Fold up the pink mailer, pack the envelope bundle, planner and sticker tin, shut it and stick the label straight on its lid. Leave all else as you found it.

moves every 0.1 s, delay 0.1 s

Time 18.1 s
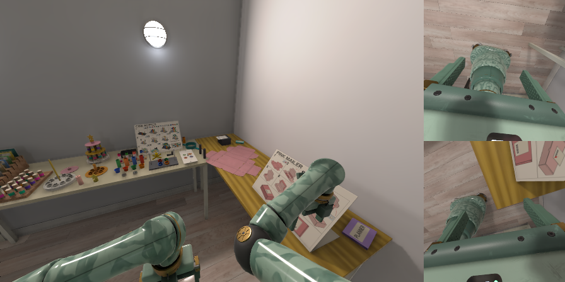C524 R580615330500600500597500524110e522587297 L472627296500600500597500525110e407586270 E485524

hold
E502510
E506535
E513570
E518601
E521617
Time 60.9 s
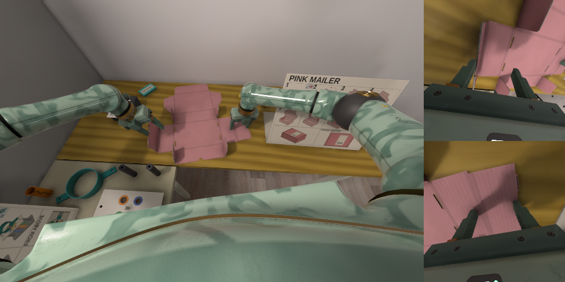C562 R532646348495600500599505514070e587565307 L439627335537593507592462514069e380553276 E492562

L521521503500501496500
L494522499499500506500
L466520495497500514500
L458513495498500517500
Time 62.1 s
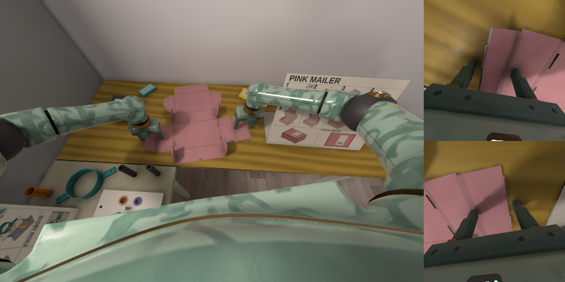C562 R537646348493600499599507514070e591565304 L428645333495600500599505515070e390556284 E492562

R484503499
R483501498
R486498498
R488491499500499505500 L501506499
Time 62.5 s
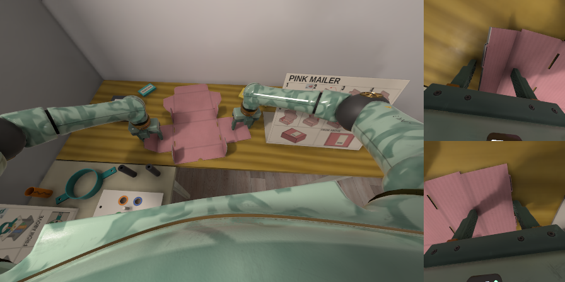C562 R534646347495600499599505514071e588565305 L428645333495600500599505515069e390556284 E492562

R489483499499499508500
R487477498498500513500
R484475497497500516500
R479475497497500516500
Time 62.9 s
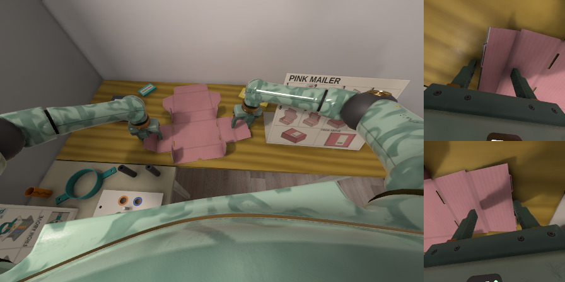C562 R532640347486599498598515514072e594562304 L427645333495600500599505515069e390556284 E492562

R475478496498500514500
R469484495498500514500
R466491494498500514500
R465499494497499515500
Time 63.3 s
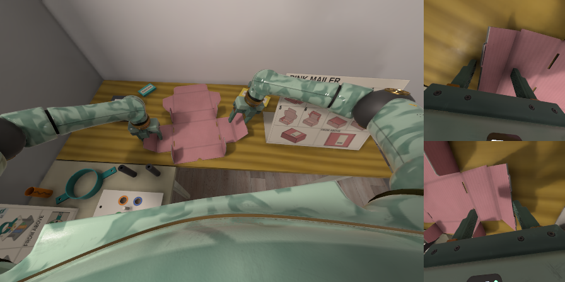C562 R525630347470595496594530514071e595561304 L427646333495600500599505515069e390556284 E492562

R467507495497499514500e492512499
R472516495498500510500
R480522497500500504500 L503503498499501499500
R503521500501500496500 L504487498500501493500
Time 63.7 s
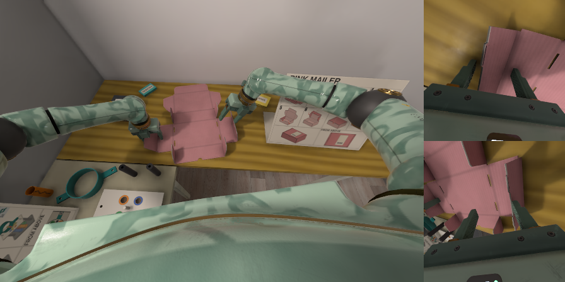C562 R513628345458590494590543512067e592564306 L428646334495600501599504515070e390556284 E492562

R521513504502500491500 L505471500501500486500
R529507504503500488500 L513469501503500481500
R526511502503499488500 L518483501503500481500
R517511502501500492500 L514495502502500488500
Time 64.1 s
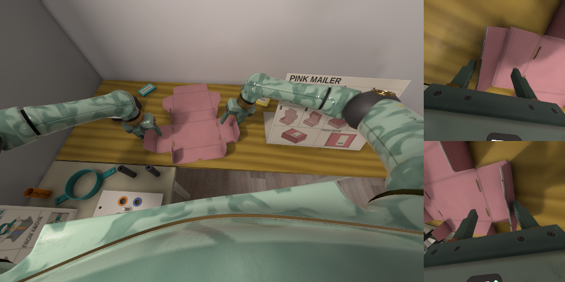C562 R521634345471596496595529514070e592563305 L431636333516599503598484515070e383554278 E492562

R507505502500500497500 L506499502
R502500500500500499500 L502499500500500499500
R500499499
hold
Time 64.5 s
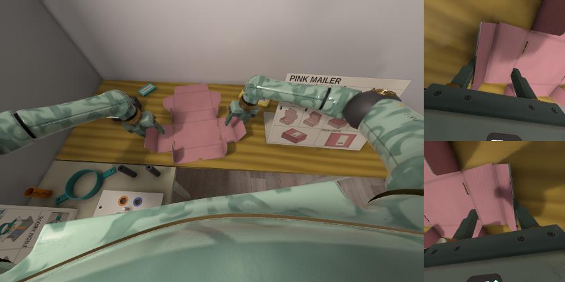C562 R524636345476597496596524514070e592562305 L434636333523597504596477515070e382554277 E492562

hold
R500500500
R502501500501500496460 L499501499499500503460
R505503500502500490460 L498503499498500509460e508494511
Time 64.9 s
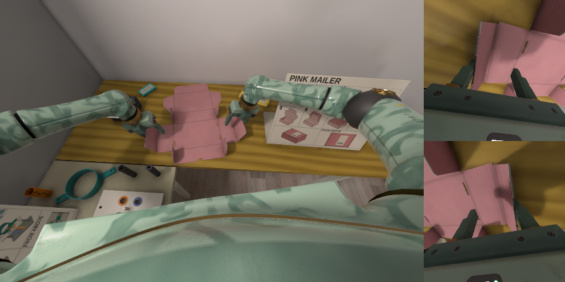C562 R525637346478598497596522514062e592562305 L434636333522598503596478515062e383554277 E492562

R506504501502499485460 L497505499498500514460
R508505501502499484469 L496505499498500517469
R507504501502500487500 L498497499498500513500
L505483501499500506500
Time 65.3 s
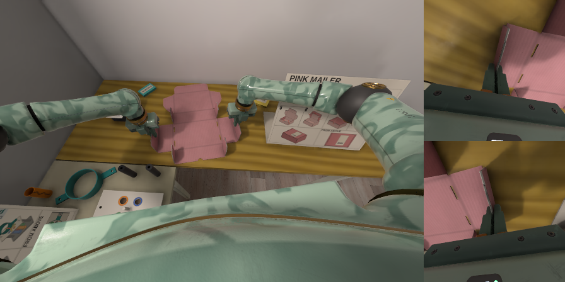C562 R527638346498600499599502515002e586560309 L433637333501600501599498515002e388551284 E492562

R502502500501500497500 L509473501
L515469502
L522472503
R498502499500500502500 L527476504
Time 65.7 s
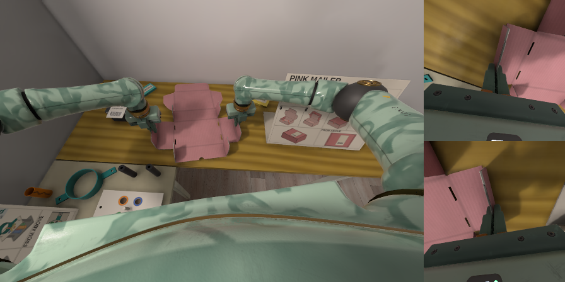C562 R528638346502600500599498515002e585560309 L437625334498600500599502515002e390545287 E492562

L531481505
L532486505
R496495499 L519494503
R493483498 L494503499
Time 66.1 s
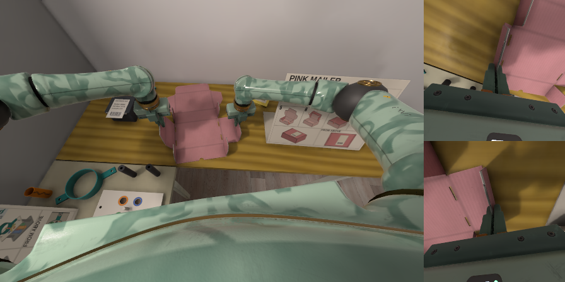C562 R528638346501600500599499515002e585560309 L448619335499600500599501515002e395542291 E492562

R488472497 L475513496
R482468496 L469521494500499499500
R476471495 L477520495
R472476495
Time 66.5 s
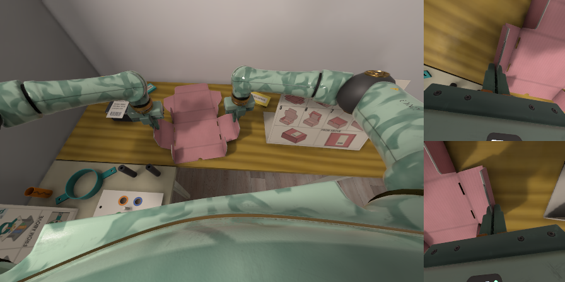C562 R523626345502600500599498515002e584554312 L437625334499600500599501515002e389545286 E492562

R470481495 L498504499
R468486494
R481495496
R505504500
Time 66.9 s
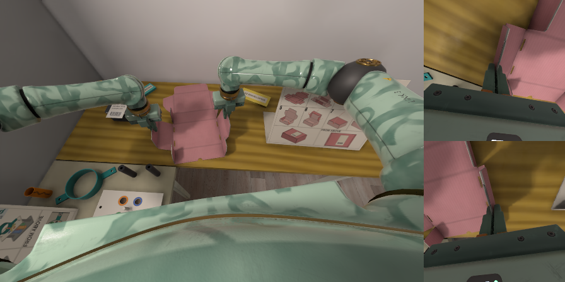C562 R513620344502600500599498515002e577551315 L437626334499600500599501515002e389546286 E492562

R525513503 L502501500
R531521504
R523520503
R510511501
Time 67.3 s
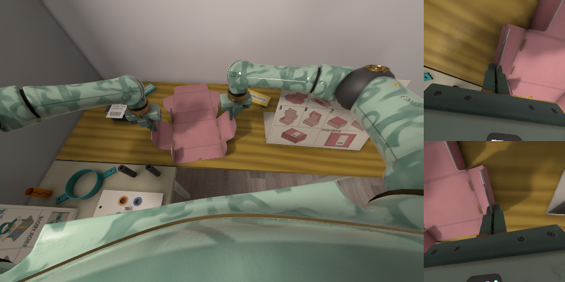C562 R523626345500600500599500515002e584554312 L436626334499600500599501515002e389546286 E492562

hold
hold
R500494498500500501540 L501495500500499499540
R500488496500500501540 L501488500500500499540
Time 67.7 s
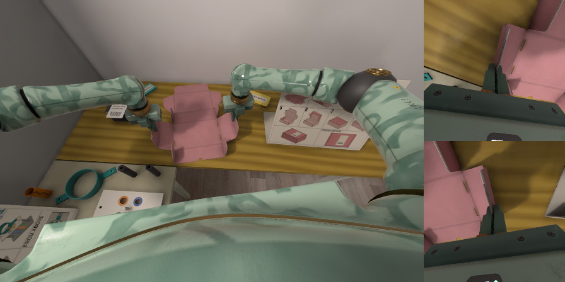C562 R523626345500600500599500515002e585554311 L437626333499600500599501515004e389546286 E492562

R501482489500500500540 L500479500500501499540
R503479480500500500540 L500474499500504500540
R504480472500497500540 L501475500500510500540
R503484470500493500540 L503480500500515500522
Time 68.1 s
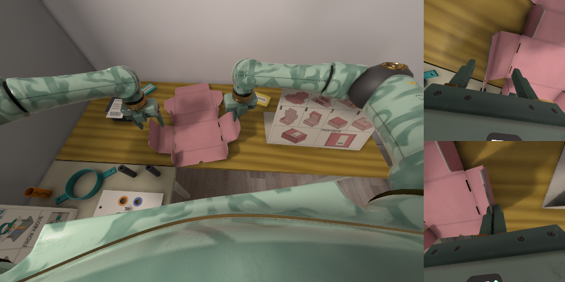C562 R524618338500600500599500517032e590550310 L437616334500600501600500508083e387541285 E492562

R500489474500487499538 L508485501500517500500
R496493481500483499500 L511489502500518500500
R493497485500481499500 L515494502499518500500
R491500486500480500500 L516498503500518500500
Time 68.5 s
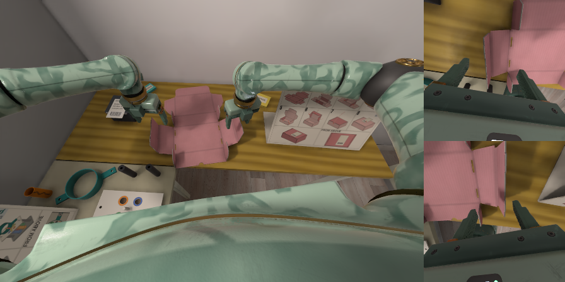C562 R523615329501600501593499538070e591549310 L441611334500600500598500483095e389539287 E492562

R489501486501480500500 L517501503500518500500
R488502487501481499500 L517502503500518500500
R486503487501481499500 L518502503500518500500
R485504488500481499500 L517503503500518500500
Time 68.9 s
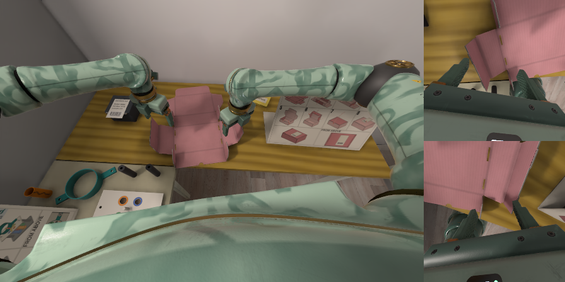C562 R518616324501600503578498562070e588550311 L448612336500600500591500458095e394541291 E492562

R485504488500481499500 L517504502500518500500
R485504488501481499500 L516505502500518500500
R484504487501481500500 L515507503501518500500
R483505486501481500500 L514509502501518499500
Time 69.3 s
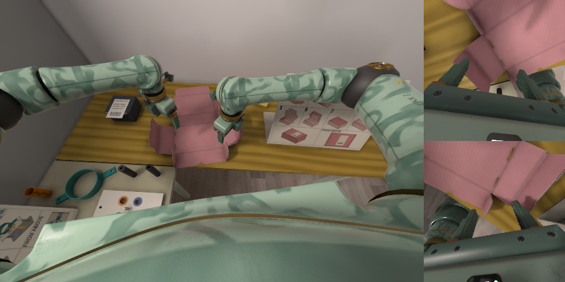C562 R511618319501600504558496581070e582553313 L455614337500600500576500435095e399544294 E492562

R483505487501481499500 L513512501500518499500
R483506487501481499500 L511513502500517500500
R483508488500481500500 L509515501500517500500
R484511490500481500500 L506515501501518500500
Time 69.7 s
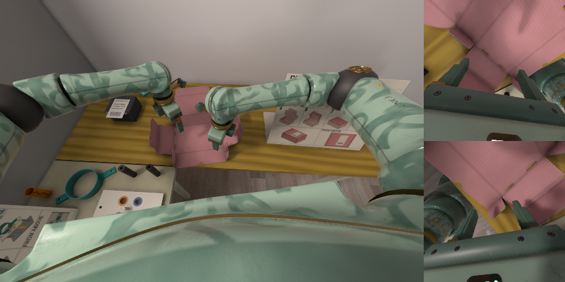C562 R504621314501600505534495594070e576556314 L460620338500600500558500418095e404549295 E492562

R485514493501481500500 L504516500501518500500
R486517495501481499500 L502516500500518500500
R488518497501481499500 L501517500500518500500
R489519499501481500500 L501518500500518500500
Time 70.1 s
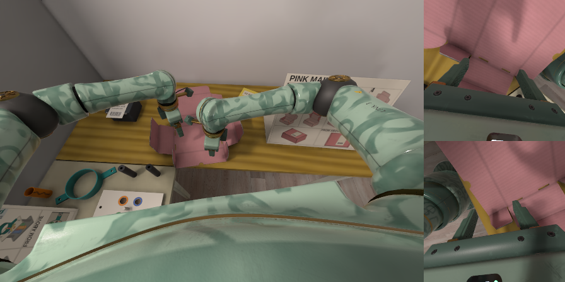C562 R498627312500600506507494600070e570561313 L461627338500600500534500406095e406554294 E492562

R489521499501482500500 L501521499500516500500
R490522499501485500500 L501522499500513500500
R493514500501491500500 L500515500501508500500
hold
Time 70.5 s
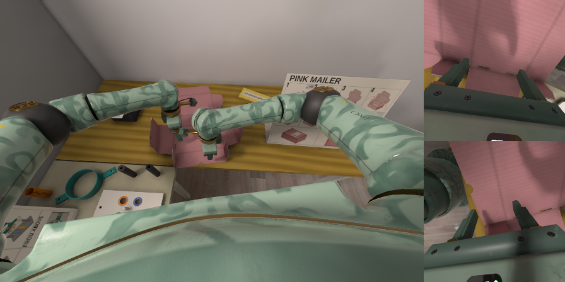C562 R494635312499600507485493599070e566567311 L461635338500600500516500401095e408559293 E492562

R500500500500499500500
hold
hold
R500508494 L502509495e501502500
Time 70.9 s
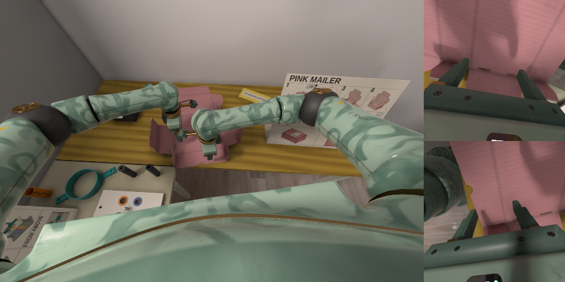C562 R494636312499600507484493599070e566567311 L461635338500600500515500401095e408559293 E492562

R501517488500501500500 L503518490
R502522485 L505523487
R502521487 L504521488
R501517492 L503517492
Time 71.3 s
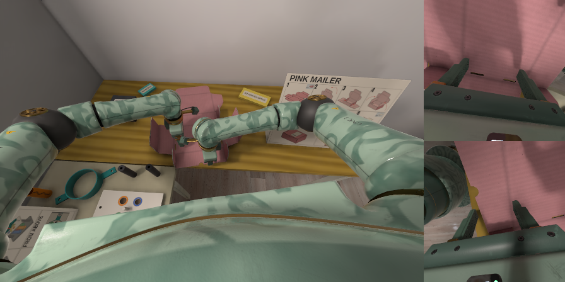C562 R495643307499600507485493599070e566572308 L463644334500600500515500401095e409563292 E492562

R500512499 L501512497
R499505509 L500509500
R498503516 L500511500
R497501520 L500512499
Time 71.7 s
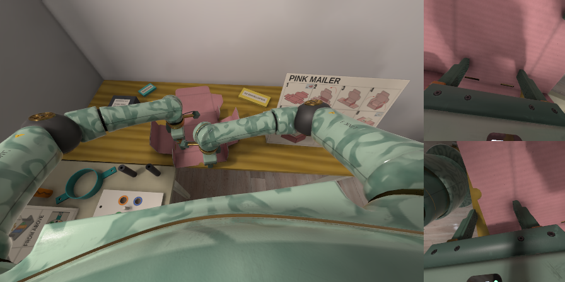C562 R494646309499600505485495599071e565573309 L463646334500600500515500401095e410565293 E492562

R498499518502501501500
R498494514
R497488511504501501500
R497481510508501502500
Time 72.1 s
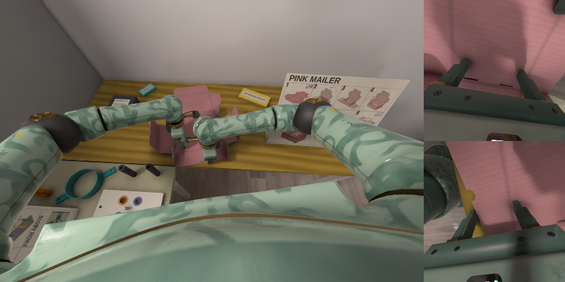C562 R494644312499600506485494599071e565572309 L463646334500600500516500401095e410565292 E492562

R497477511511501503500
R496474514514501503500
R495474518514501503500
R495479521510501502500
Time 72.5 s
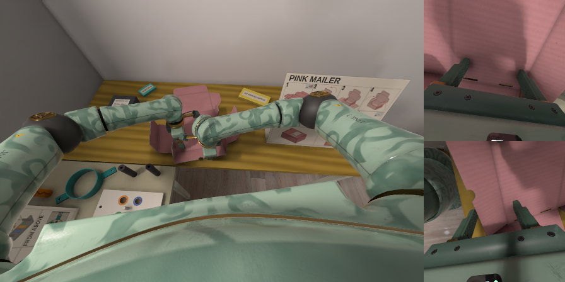C562 R494635315497598521485479597071e566568311 L463646334500600500516500401095e410565292 E492562

R495484524
R495491525499501501500
R495498524495501500500
R496503522493502500500
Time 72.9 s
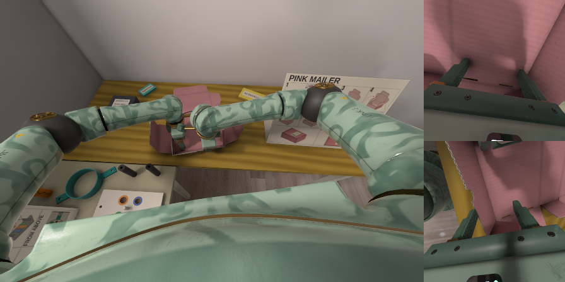C562 R493630322497598518484482597071e565564314 L463646334500600500516500401095e410565293 E492562

R496506523492502499500
R496511524491502499500
R496514523490502499500
R499517508494502499500
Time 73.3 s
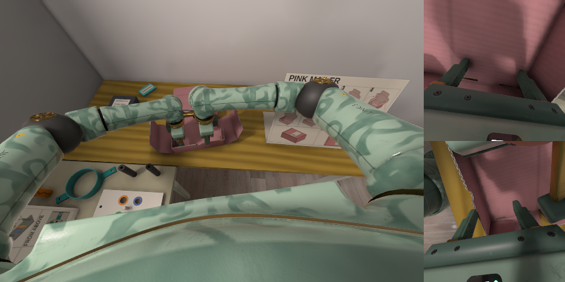C562 R491630329500600500484500599070e561562315 L463646334500600500516500401095e410565293 E492562

R501518492
R503519483
R503521483
R501519492
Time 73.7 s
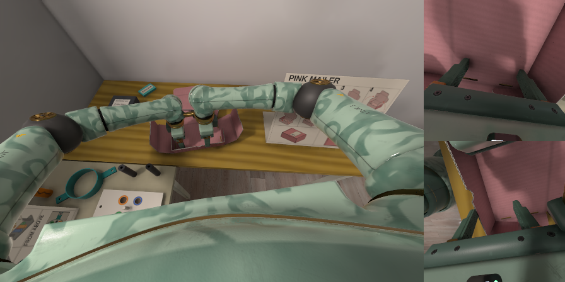C562 R492632323501600496484504599072e562563314 L462646335500600500516500401095e410565293 E492562

R499515502
hold
hold
R498510507506501501460
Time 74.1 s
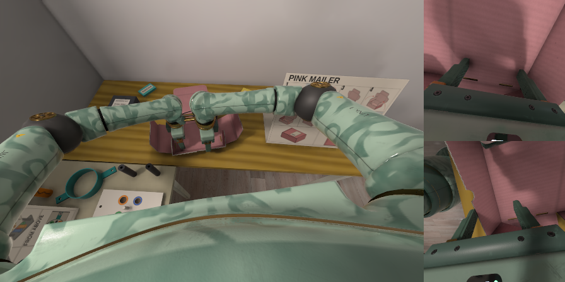C562 R493633321501600495484505599072e562564314 L462646335500600500516500401095e410565293 E492562

R499510504506500501460
R499510502506499501460
R499514506506500501460 L500510499
R499516506505500500465 L499496505501500500500
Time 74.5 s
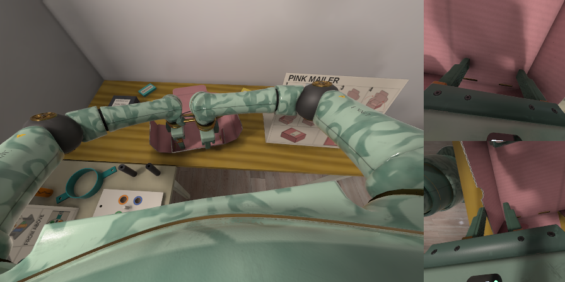C562 R493631319500600496482504598034e563564314 L462646335500600500516500401094e410565293 E492562

L497481513502500500500
L494473526503499500500
L492475532504499500500
L490481539504500501500
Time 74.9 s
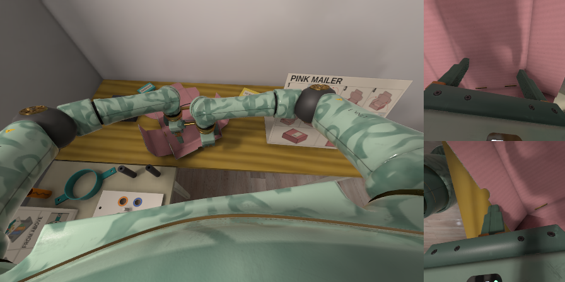C562 R493635319500600499483501598000e563565312 L461637342500600504517504401095e410560294 E492562

L487486544503499501500
L486491537503499500500
L485496524503500500500
L483501511
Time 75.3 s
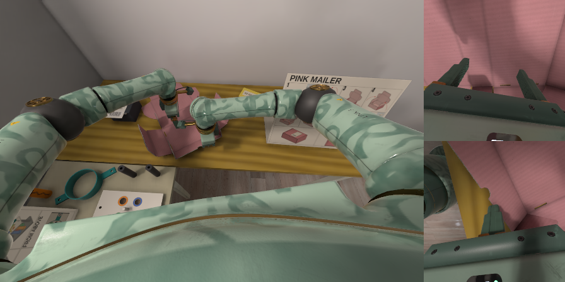C562 R493635319500600500483500598000e563565312 L455633357499600507517507402095e415558296 E492562

L482506503502499501500
L486512497502499501500
L492514493
L498507488
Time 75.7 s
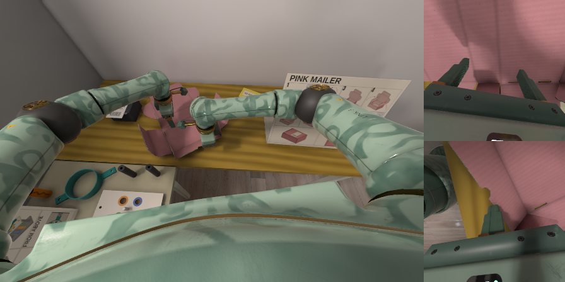C562 R493635319500600500483500598000e564565312 L450637357498600509518510402095e412560294 E492562

L501498485499500499500
L503488483497500499500e488490498
L503484482495500499500
L504483480495500499500
